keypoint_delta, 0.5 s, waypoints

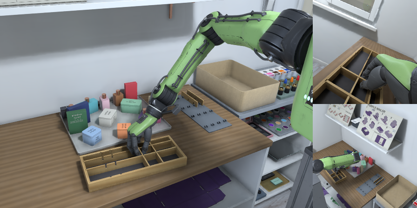R -41 632 794, 2 97 -24, -89 -9 -45, 3, tips 14 38 126, 21 55 126, 3 56 127, -10 40 66. Base. Camera 662, 1 48 88, 100 -2 0

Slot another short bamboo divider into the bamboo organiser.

R500500500509501505490499495t499495497i501506500m500505499r500500500 B500500500
